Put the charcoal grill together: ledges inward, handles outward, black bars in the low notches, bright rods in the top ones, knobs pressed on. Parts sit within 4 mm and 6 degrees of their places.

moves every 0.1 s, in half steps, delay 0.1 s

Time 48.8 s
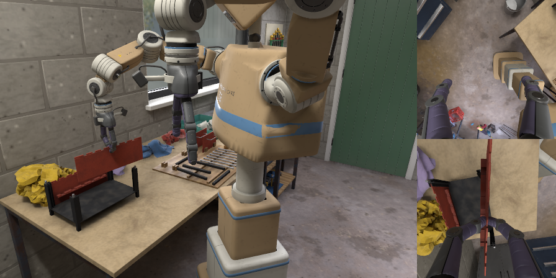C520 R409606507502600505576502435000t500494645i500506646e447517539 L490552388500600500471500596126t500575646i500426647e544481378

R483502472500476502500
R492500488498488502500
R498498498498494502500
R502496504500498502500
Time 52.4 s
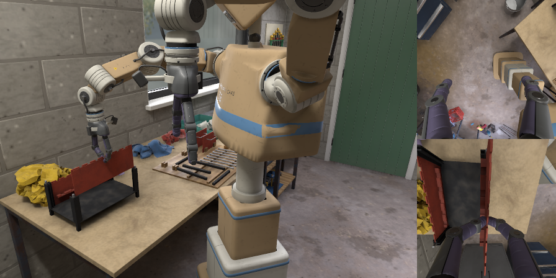C520 R406613503507600501583494445000t500494645i500506646e448526533 L490552388500600500470500596126t500575646i500426647e544481378

R506500506496500502500
R508502508494500504500
R508500508494500504500
R506502508
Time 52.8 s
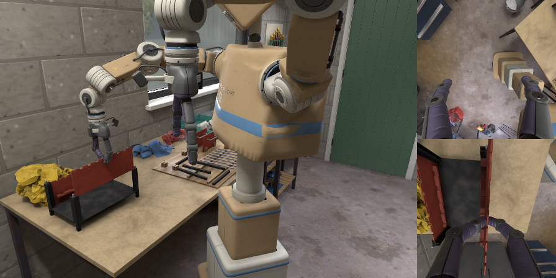C520 R407614504505600497584494445000t500494645i500506646e446525538 L490552388500600500470500596126t500575646i500426647e544481378

R506500506498500502500
R506502504498500502500
R504502504
hold
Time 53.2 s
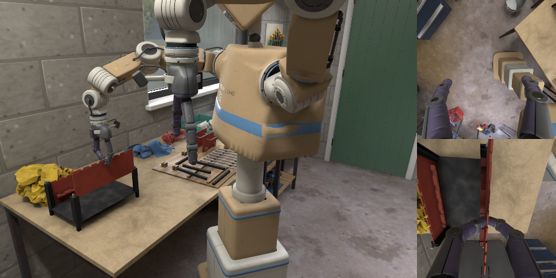C520 R407616504504600496584494445000t500494645i500506646e445526540 L490552388500600500470500596126t500575646i500426647e544481378

R504494504
hold
hold
hold
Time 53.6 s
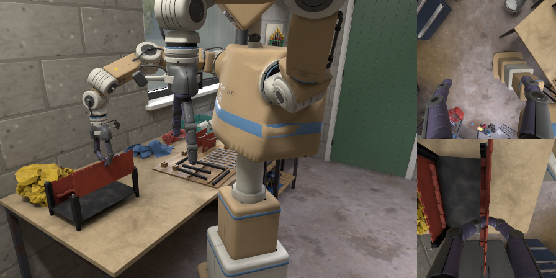C520 R407616504504600496584494445000t500494645i500506646e445526540 L490552388500600500470500596126t500575646i500426647e544481378

hold
hold
R504492502
hold
hold
